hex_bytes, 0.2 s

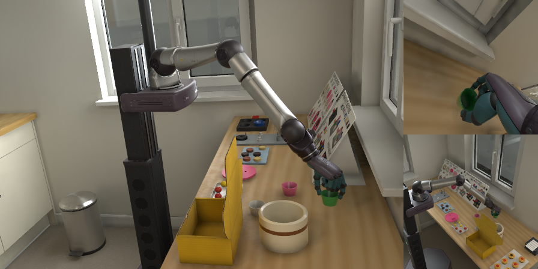R 355 640 1165, 1 100 0, 83 0 -55, 32, tips 15 14 124, 15 80 125, 6 44 67, -10 40 59, -22 40 54. Base. Camera 719, -3 32 95, 100 10 0

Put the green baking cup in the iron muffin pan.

9726CA6A27FF7F2732D13800800800800800800800800800800800800800800800800800800
